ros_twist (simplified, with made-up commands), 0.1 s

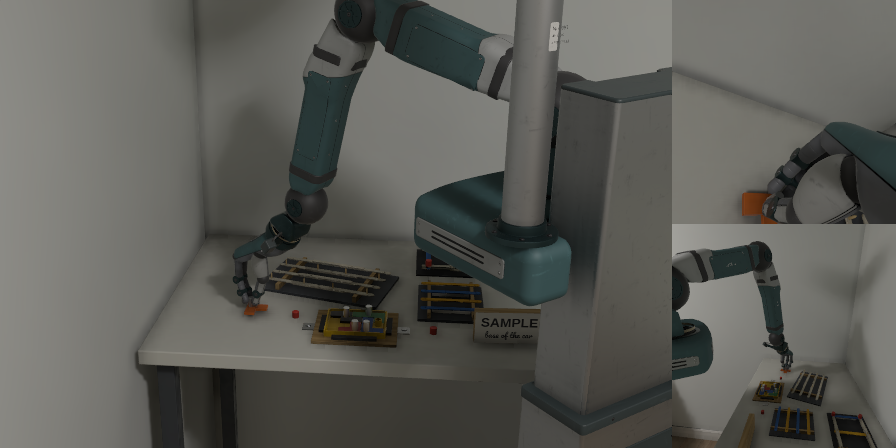R 559 243 30, -3 7 -100, 95 31 0, 4, tips 15 37 124, 21 56 125, 4 56 126. Camera -823 924 768, 79 -50 -36, -53 -85 0

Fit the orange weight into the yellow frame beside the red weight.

twist: {linear: {x: -0.071, y: -0.041, z: 0.147}, angular: {x: 0.00, y: 0.00, z: 0.00}}
gripper: {position: 0.000}
thumb: {thumb_x: 0.000, thumb_y: 0.000, thumb_z: 0.000}
index: {index_x: 0.000, index_y: 0.000, index_z: 0.000}
middle: {middle_x: 0.000, middle_y: 0.000, middle_z: 0.000}
